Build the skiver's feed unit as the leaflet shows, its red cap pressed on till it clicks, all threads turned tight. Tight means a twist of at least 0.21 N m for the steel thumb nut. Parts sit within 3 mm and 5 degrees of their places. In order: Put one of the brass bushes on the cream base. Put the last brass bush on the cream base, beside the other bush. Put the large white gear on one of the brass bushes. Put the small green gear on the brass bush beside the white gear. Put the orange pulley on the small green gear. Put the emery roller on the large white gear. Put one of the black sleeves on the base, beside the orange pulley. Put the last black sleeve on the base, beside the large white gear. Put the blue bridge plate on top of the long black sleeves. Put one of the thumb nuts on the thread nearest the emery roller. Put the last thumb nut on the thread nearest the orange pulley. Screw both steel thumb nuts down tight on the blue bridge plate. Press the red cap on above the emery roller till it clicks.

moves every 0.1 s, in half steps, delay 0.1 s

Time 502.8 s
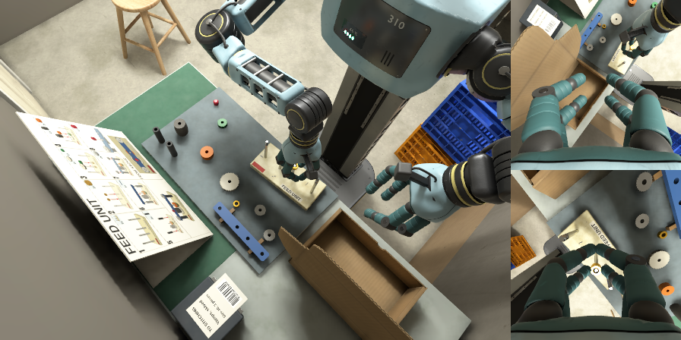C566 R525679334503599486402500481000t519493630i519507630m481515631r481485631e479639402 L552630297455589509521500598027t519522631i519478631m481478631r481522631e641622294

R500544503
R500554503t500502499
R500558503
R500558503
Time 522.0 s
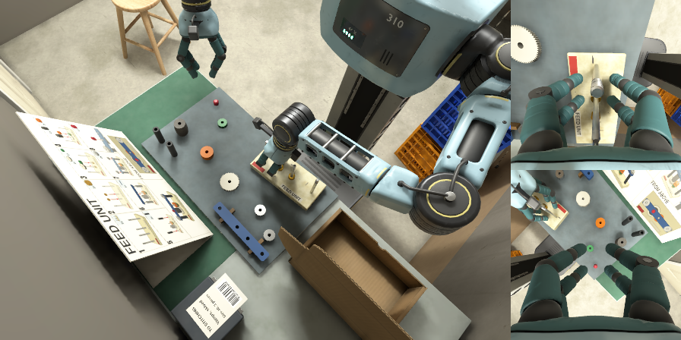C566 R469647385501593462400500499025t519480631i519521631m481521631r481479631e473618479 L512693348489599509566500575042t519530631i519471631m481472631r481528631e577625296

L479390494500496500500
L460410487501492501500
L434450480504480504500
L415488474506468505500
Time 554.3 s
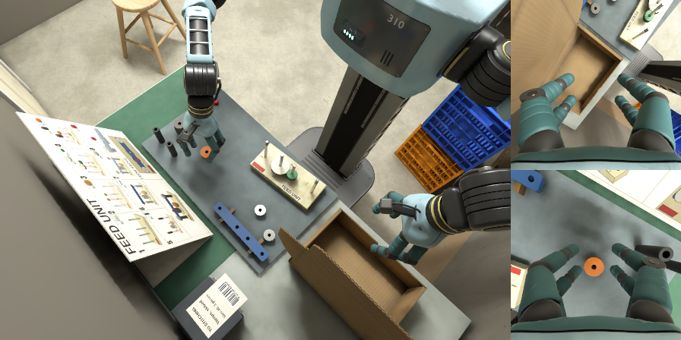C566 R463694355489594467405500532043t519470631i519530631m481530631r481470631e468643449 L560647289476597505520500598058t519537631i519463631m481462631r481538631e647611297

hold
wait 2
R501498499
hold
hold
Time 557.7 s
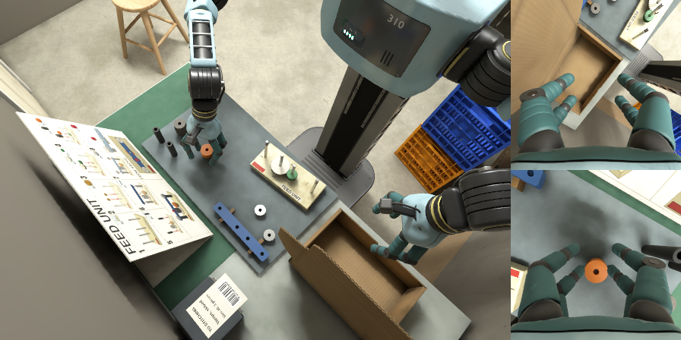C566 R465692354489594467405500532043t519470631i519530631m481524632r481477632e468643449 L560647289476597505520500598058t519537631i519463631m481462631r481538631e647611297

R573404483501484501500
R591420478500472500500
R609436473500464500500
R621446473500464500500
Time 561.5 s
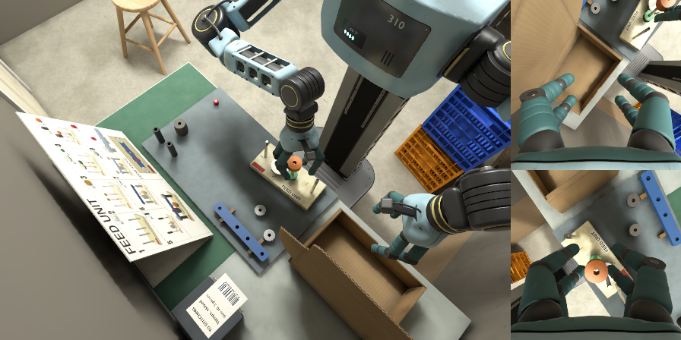C566 R524676335506594466402500481043t519470631i519530631m481524632r481477632e476644412 L560646289476597505520500598058t519537631i519463631m481462631r481538631e647612296

R500512503m500493497r500504499
Rm500490496r500506499
Rm500487495r500508498
Rm500485495r500510498
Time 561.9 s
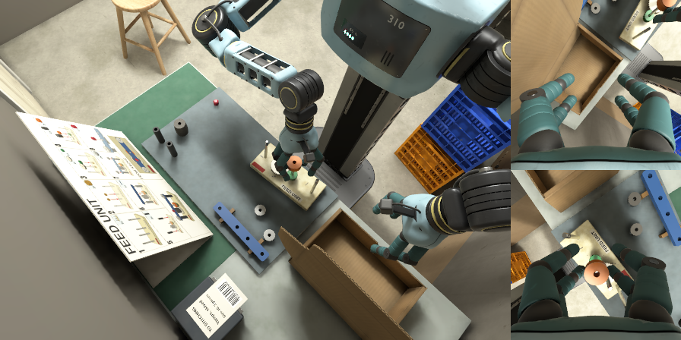C566 R524677335506594466402500481043t519470631i519530631m481524631r481476632e476645412 L560647289476597505520500598058t519537631i519463631m481462631r481538631e647612296

Rm500483495r500513497
R500496503
R500486503
R499478507
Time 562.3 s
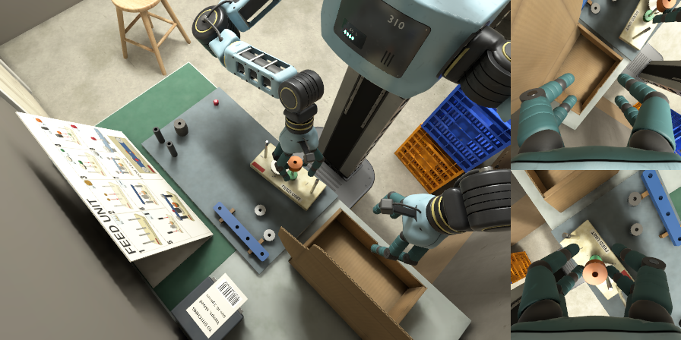C566 R524677335506594466402500481043t519470631i519530631m481522630r481475632e476645412 L560647289476597505520500598058t519537631i519463631m481462631r481538631e647612297

R499476516
R500482524
R500490533
R498496531e496508519
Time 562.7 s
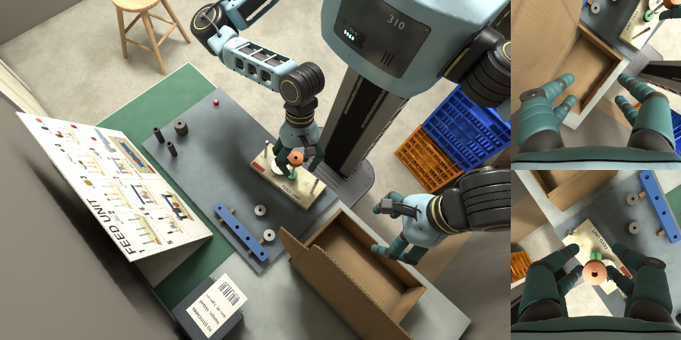C566 R524674337506594466402500481043t519470631i519530631m481521630r481475632e475644412 L560647289476597505520500598058t519537631i519463631m481462631r481538631e647612297

hold
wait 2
R500498503
hold
hold
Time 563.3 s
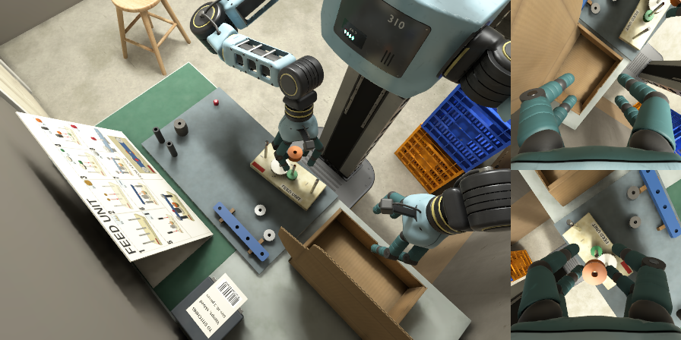C566 R524674340506594466402500481043t519470631i519530631m481521630r481475632e474645415 L560647289476597505520500598058t519537631i519463631m481462631r481538631e647611297

hold
R501500487
R503500473
R504502466
R503504470
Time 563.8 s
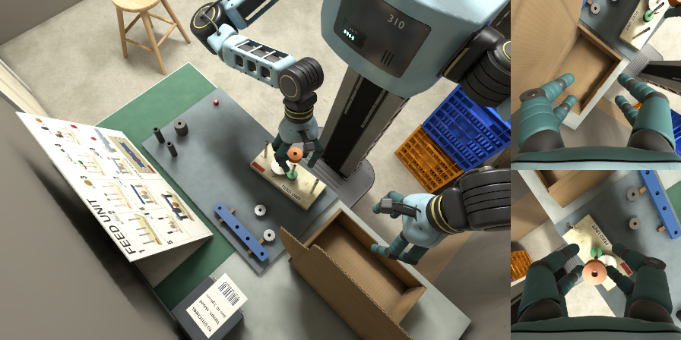C566 R524674337506594466402500481043t519470631i519530631m481521630r481475632e475645412 L560647289476597505520500598058t519537631i519463631m481462631r481538631e647611297

R502508483
R501510493
R500512500
R500512503
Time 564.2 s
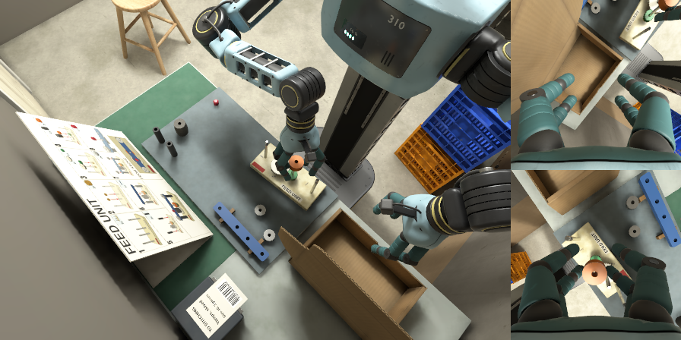C566 R524675334506594466402500481043t519470631i519530631m481521630r481475632e476645411 L560647289476597505520500598058t519537631i519463631m481462631r481538631e647611297

R500514503
R500514503
hold
R500506503
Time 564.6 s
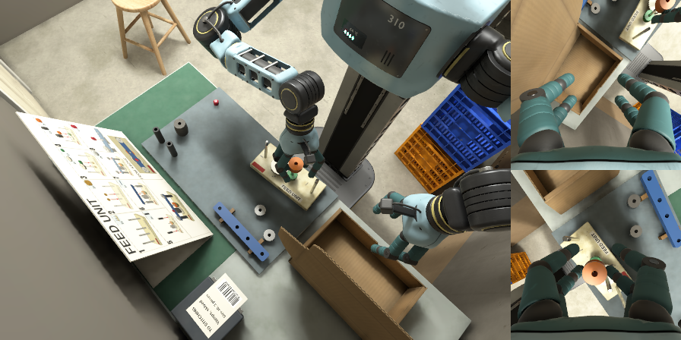C566 R524677334506594466402500481043t519470631i519530631m481521630r481475632e476645411 L560647289476597505520500598058t519537631i519463631m481462631r481538631e647611297

Rm500500501
Rm500499502
Rm500498503
Rm500493501r500510497
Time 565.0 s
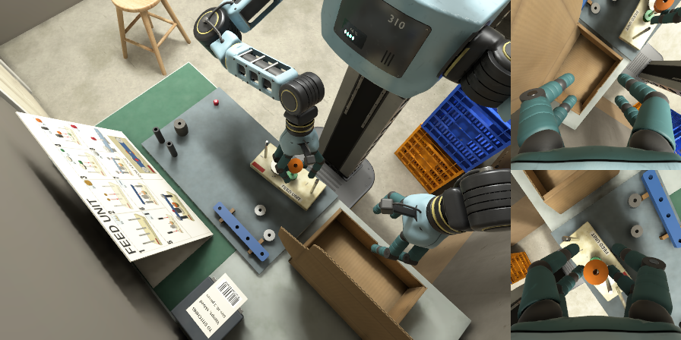C566 R525678334506594466402500481043t519470631i519530631m481525632r481477632e476646411 L560647289476597505520500598058t519537631i519463631m481462631r481538631e647611296

R497494503m500489499r500508498
R497486503m500487496r500507498
R499478507
R499474516
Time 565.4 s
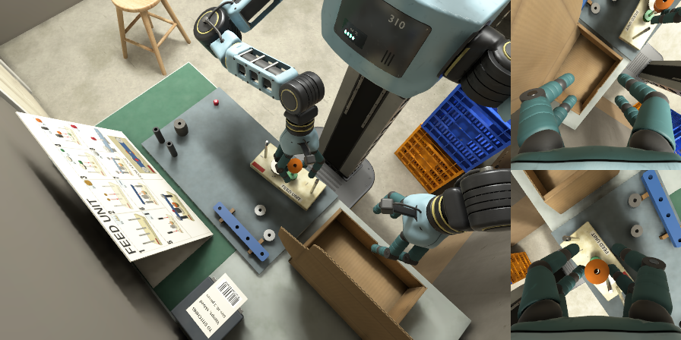C566 R524678334506594466402500481043t519470631i519530631m481524634r481477632e476645411 L560647289476597505520500598058t519537631i519463631m481462631r481538631e647611296

R498478528
R497486538m500490497r500508498
R497494538
Rr500507498
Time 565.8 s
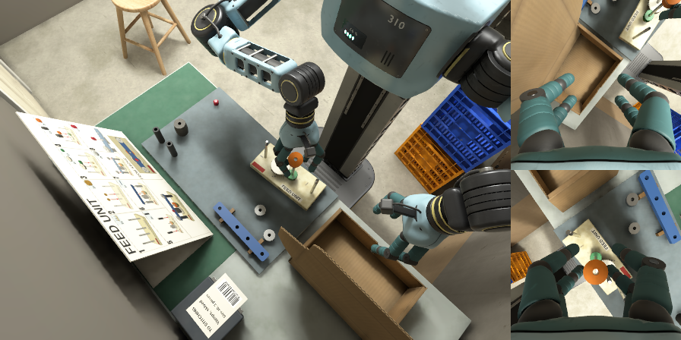C566 R524674337506594466402500481043t519470631i519530631m481523633r481475632e475644413 L560647289476597505520500598058t519537631i519463631m481462631r481538631e647611297

hold
Rm500491498r500507498
hold
hold
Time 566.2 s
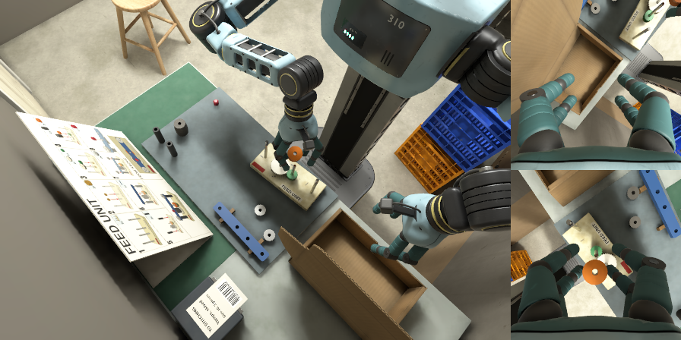C566 R524674340506594466402500481043t519470631i519530631m481522632r481474632e474644415 L560647289476597505520500598058t519537631i519463631m481462631r481538631e647611297

hold
hold
R497496506493488499500
R495496506484476496500
R493494507479466494500
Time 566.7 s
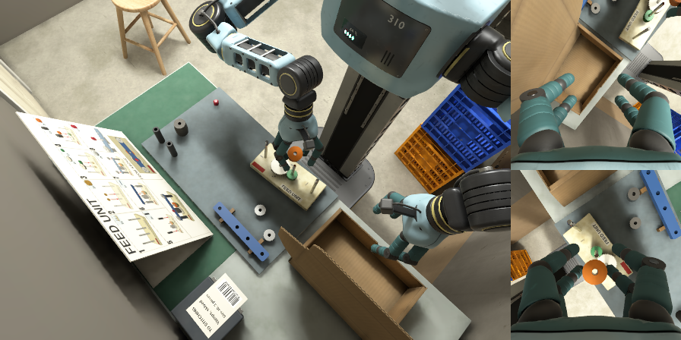C566 R524674340509593464403500476043t519470631i519530631m481522632r481474632e473645417 L560647289476597505520500598058t519537631i519463631m481462631r481538631e647611297

R493494507477464492500
R493494507478464491500
R493494505478464491500
R492494503478464488500
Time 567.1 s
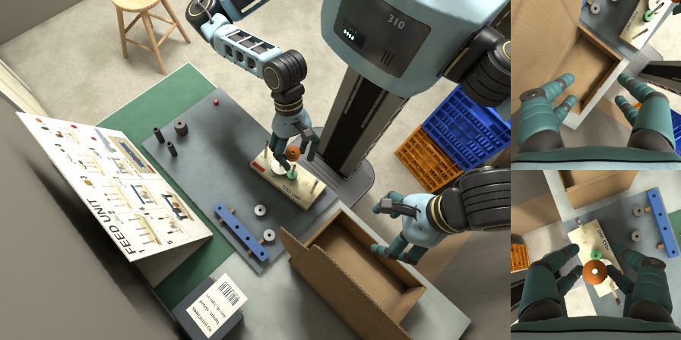C566 R523673340520588456409500459043t519470631i519530631m481522632r481474632e471645424 L560647289476597505520500598058t519537631i519463631m481462631r481538631e647611297

R493494505478464488500
R492494506478462485500
R492494506480464487500
R493496505485474489500
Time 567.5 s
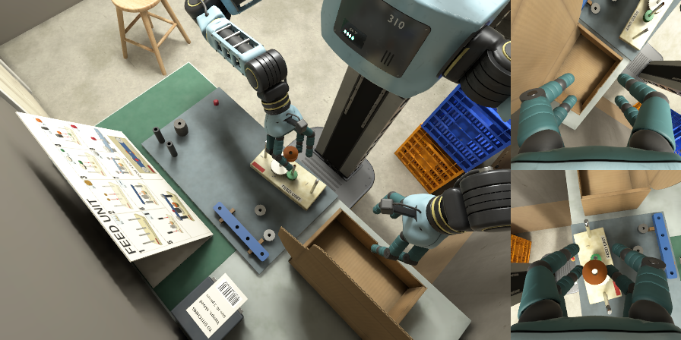C566 R522672341535580452420500440043t519470631i519530631m481522632r481474632e469646432 L560647289476597505520500598058t519537631i519463631m481462631r481538631e647611297

hold
hold
hold
hold
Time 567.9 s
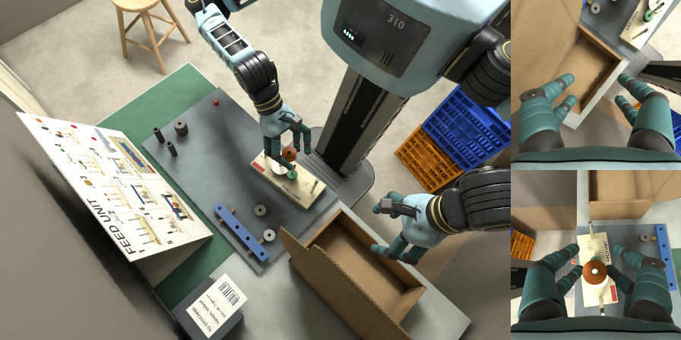C566 R522671341542577452425500434043t519470631i519530631m481522632r481474632e469646436 L560647289476597505520500598058t519537631i519463631m481462631r481538631e647611297

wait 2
R512500490507500507500
R522500476513500512500
R527506471513500512500
R523512475
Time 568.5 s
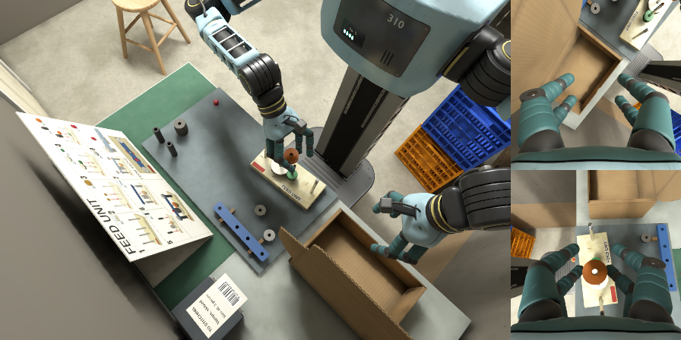C566 R523672339540580455425500434043t519470631i519530631m481522632r481474632e470646432 L560646289476597505520500598058t519537631i519463631m481462631r481538631e647611297

R515520487
R506522497
R503520503
R500516503
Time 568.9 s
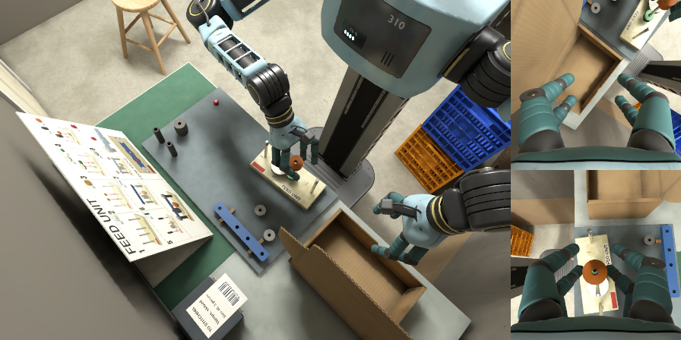C566 R526675336538582457425500434043t519470631i519530631m481522632r481474632e471646426 L560647289476597505520500598058t519537631i519463631m481462631r481538631e647611297

R501514501
R501514501
R500510503
hold
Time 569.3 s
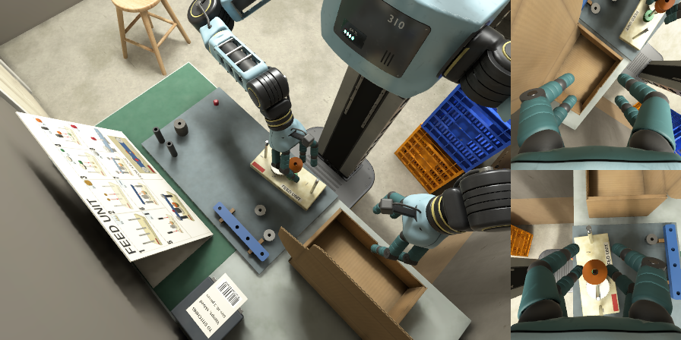C566 R526678336538582457425500434043t519470631i519530631m481522632r481474632e471647426 L560647289476597505520500598058t519537631i519463631m481462631r481538631e647611297

hold
hold
R500512503
R500526503
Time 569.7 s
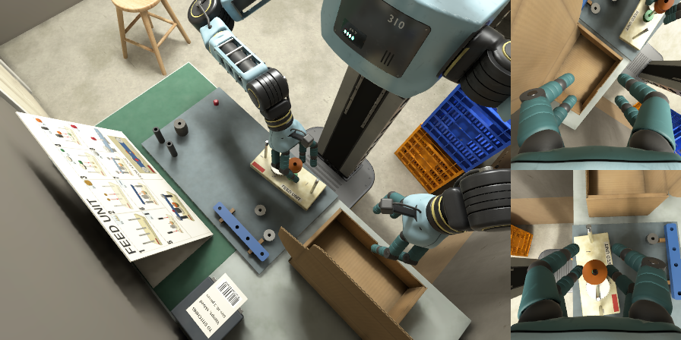C566 R526678336538582457425500434043t519470631i519530631m481522632r481474632e472648427 L560647289476597505520500598058t519537631i519463631m481462631r481538631e647611297

R500542503
R500550503
R500550503
R500544503
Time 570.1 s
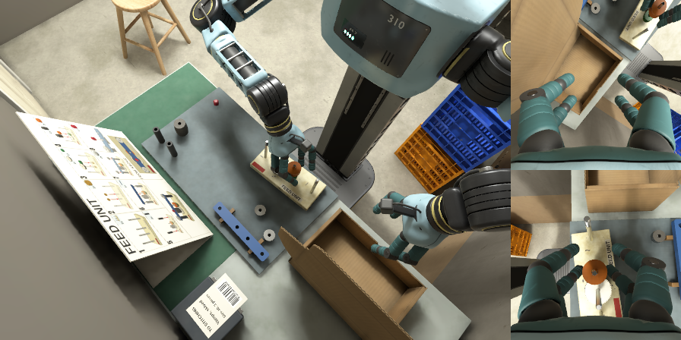C566 R526685336538582457425500434043t519470631i519530631m481522632r481474632e472650428 L560647289476597505520500598058t519537631i519463631m481462631r481538631e647611297

R502530504
hold
R500504503
hold
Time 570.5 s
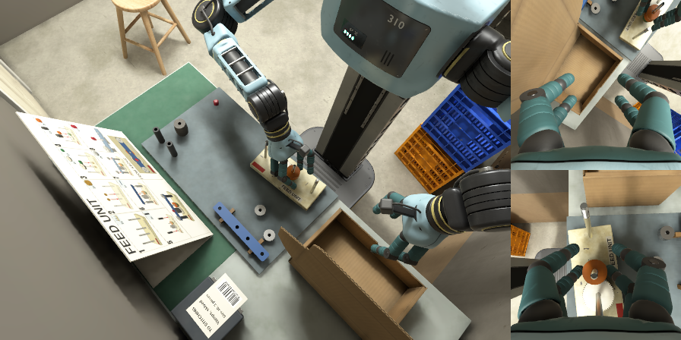C566 R526690336538582457425500434043t519470631i519530631m481522632r481474632e473651429 L560647289476597505520500598058t519537631i519463631m481462631r481538631e647611297

hold
Rm500514500r500492500
Rm500518499r500489500
Rm500518499r500485499
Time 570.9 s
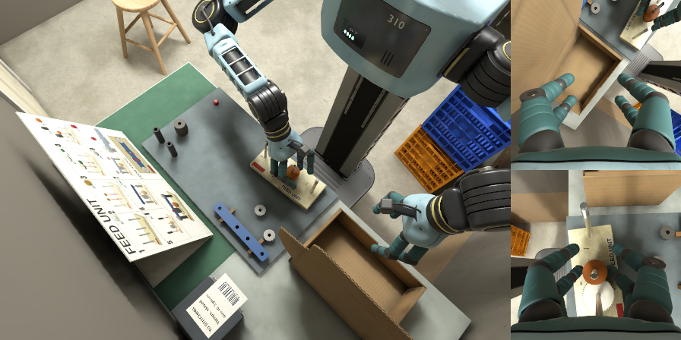C566 R526690336538582457425500434043t519470631i519530631m481526633r481472632e473652429 L560647289476597505520500598058t519537631i519463631m481462631r481538631e647611297

Rm500507499r500495500
Rm500497499r500502500
Rm500494499r500506500
Rm500494500r500505500
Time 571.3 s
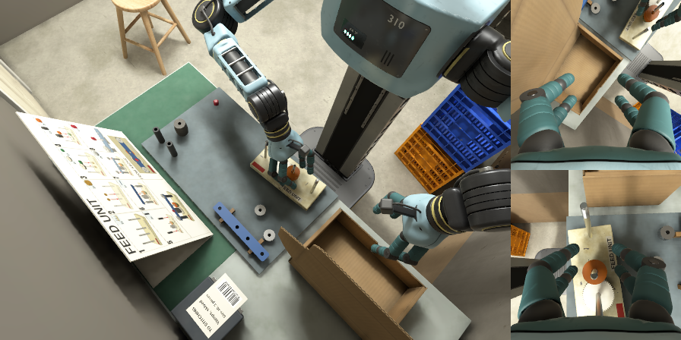C566 R526690336538582457425500434043t519470631i519530631m481535631r481465631e474652429 L560647289476597505520500598058t519537631i519463631m481462631r481538631e647611297

hold
Rm500498500
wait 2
R500470503m500499500r500502500
R499438504
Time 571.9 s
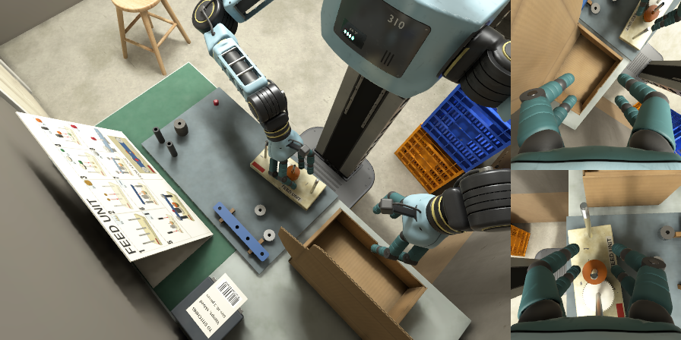C566 R526690336538582457425500434043t519470631i519530631m481531631r481468631e473652429 L560647289476597505520500598058t519537631i519463631m481462631r481538631e647611297

R488402508500502500500e483470492
R475388515500504500500
R454400526501516501500
R434424537504530504500
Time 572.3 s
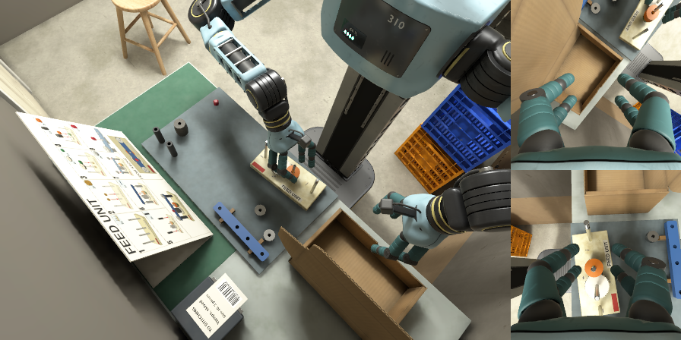C566 R523675337537582456424500435043t519470631i519530631m481531631r481470631e470646429 L560647289476597505520500598058t519537631i519463631m481462631r481538631e647611297

R414458546507548504500
R399480554510560504500
R389498558512566505500
R382506560512566505500
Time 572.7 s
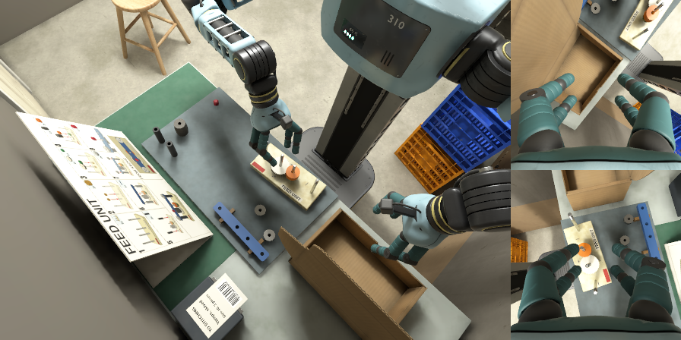C566 R511668342525584452412500453043t519470631i519530631m481531631r481470631e467642436 L560647289476597505520500598058t519537631i519463631m481462631r481538631e647611297

R378510561513564504500
R378512561511564502500
R377512563513564501500
R377514563513564501500
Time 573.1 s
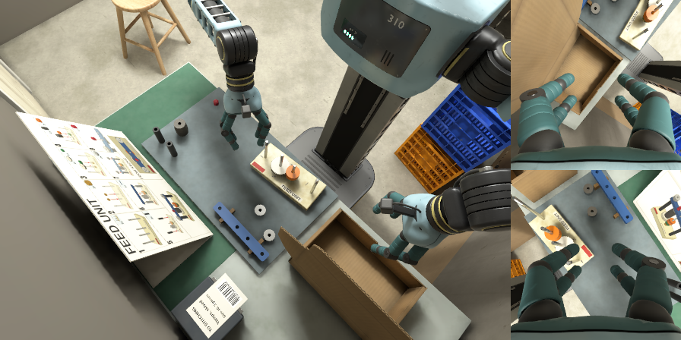C566 R489669353504588453400500493043t519470631i519530631m481531631r481470631e466637452 L560647289476597505520500598058t519537631i519463631m481462631r481538631e647611297

R377512563511564500500
R378512561511564500500
R378512559511562497500
R381512559511562497500
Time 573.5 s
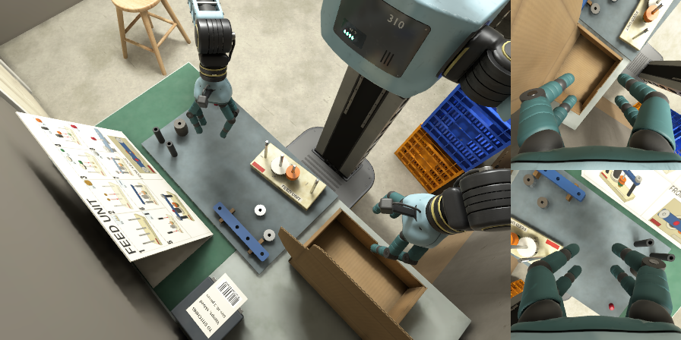C566 R470671362490591459403501524043t519470631i519530631m481530631r481470631e466634459 L560647289476597505520500598058t519537631i519463631m481462631r481538631e647611297

R392516552511564497500
R406520546510564495500
R425532537508548497500
R443548529
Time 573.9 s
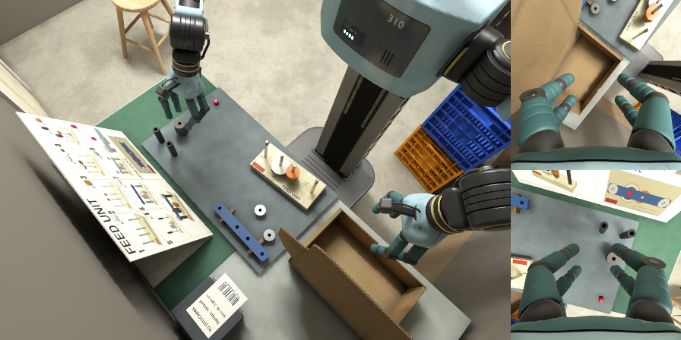C566 R450674371479593471420501560043t519470631i519530631m481530631r481470631e467632463 L560647289476597505520500598058t519537631i519463631m481462631r481538631e647611297

R463562520
R479568514
R490552507
hold
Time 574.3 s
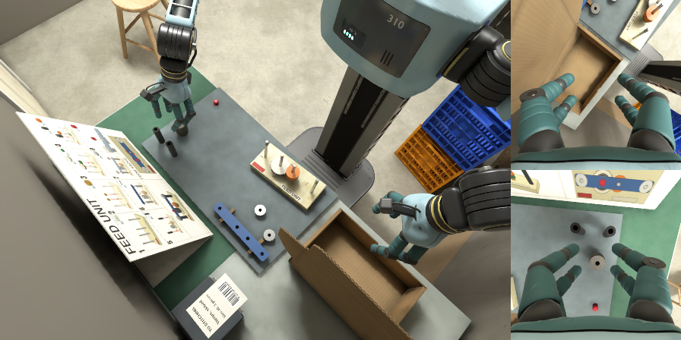C566 R443684374478594475425500566043t519470631i519530631m481530631r481470631e468634464 L560647289476597505520500598058t519537631i519463631m481462631r481538631e647611297

hold
hold
hold
hold
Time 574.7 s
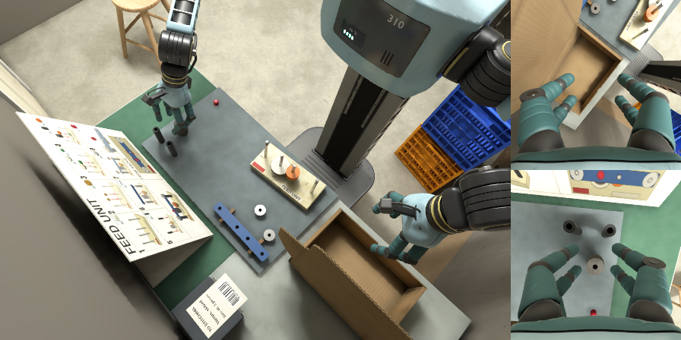C566 R443686374477594475425500566043t519470631i519530631m481530631r481470631e468634464 L560647289476597505520500598058t519537631i519463631m481462631r481538631e647611297

hold
hold
R503498500
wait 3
R503510503
R503522503
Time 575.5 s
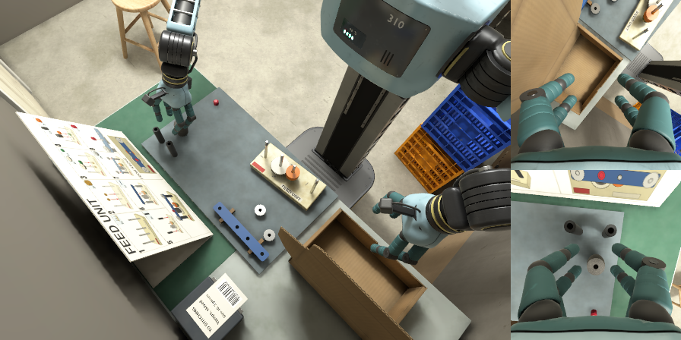C566 R443686374477594475425500566043t519470631i519530631m481530631r481470631e468634464 L560647289476597505520500598058t519537631i519463631m481462631r481538631e647611297

R504534501
R504536501
R503536500
R501534501
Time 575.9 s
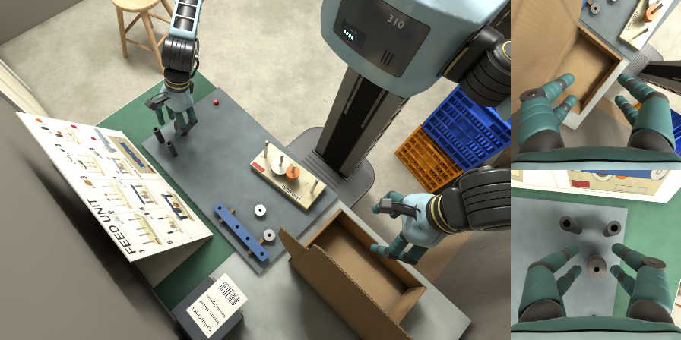C566 R443691374477594475425500566043t519470631i519530631m481530631r481470631e469636464 L560647289476597505520500598058t519537631i519463631m481462631r481538631e647611297

R501524501
hold
hold
R501500501
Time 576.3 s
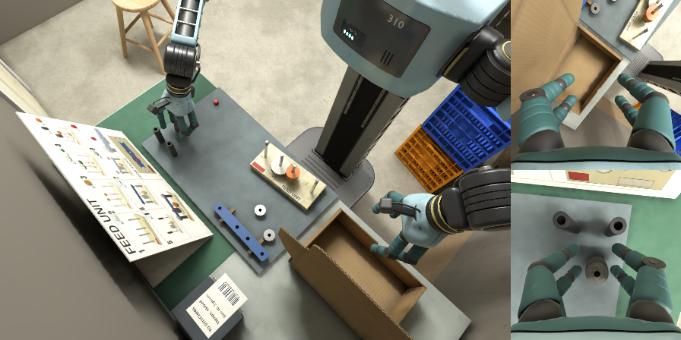C566 R443695374477594475425500566043t519470631i519530631m481530631r481470631e469637463 L560647289476597505520500598058t519537631i519463631m481462631r481538631e647611297

hold
hold
Rm500491500r500509500
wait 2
Rm500492499
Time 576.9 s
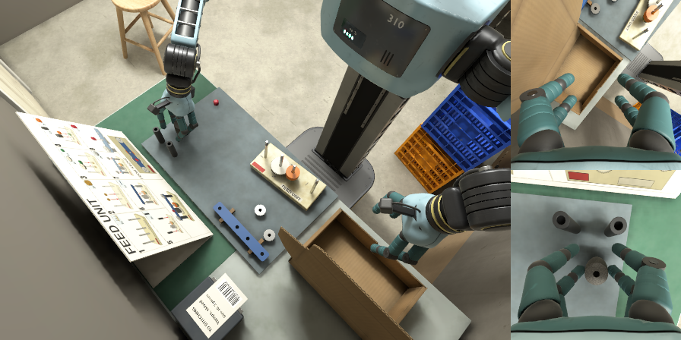C566 R443695374477594475425500566043t519470631i519530631m481525632r481476632e469637463 L560647289476597505520500598058t519537631i519463631m481462631r481538631e647611297

Rm500489498r500506499
Rm500486497r500509498
Rm500484496r500512497
Rm500483495r500515495
Rm500482494r500518494
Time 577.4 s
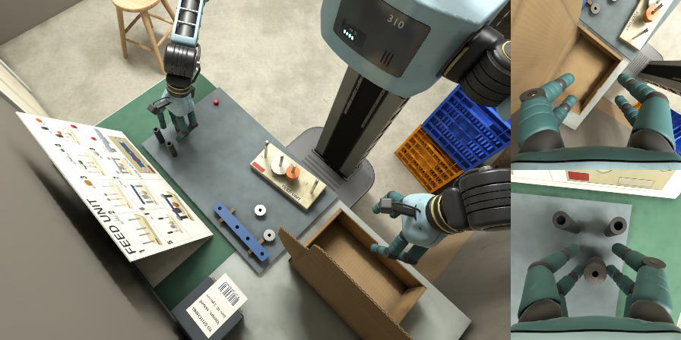C566 R443695374477594475425500566043t519470631i519530631m481523632r481475632e469637463 L560647289476597505520500598058t519537631i519463631m481462631r481538631e647611297

Rm500481493r500520493
hold
hold
R508472500
R518450495500498500500
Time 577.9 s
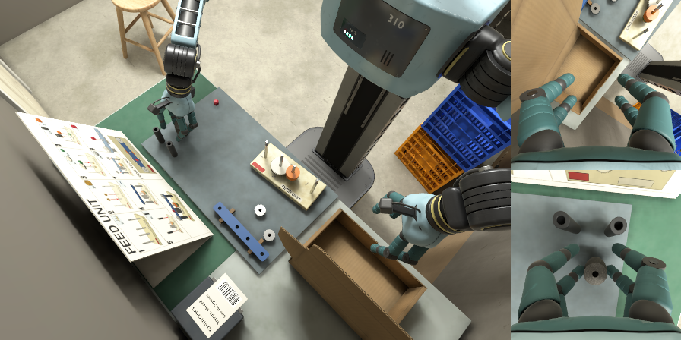C566 R443695374477594475425500566043t519470631i519530631m481522632r481476632e469637463 L560647289476597505520500598058t519537631i519463631m481462631r481538631e647611297

R536438487499484501500
R557444479500468500500
R582446470500452500500
R603446462500442500500
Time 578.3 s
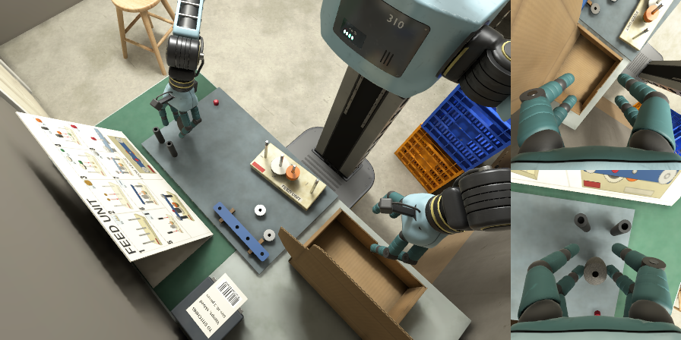C566 R448687372479594473420499561043t519470631i519530631m481522632r481476632e468635463 L560647289476597505520500598058t519537631i519463631m481462631r481538631e647611297

R617442456499436499500
R624442454499434499500
R627440454501434499500
R627440454501432499500
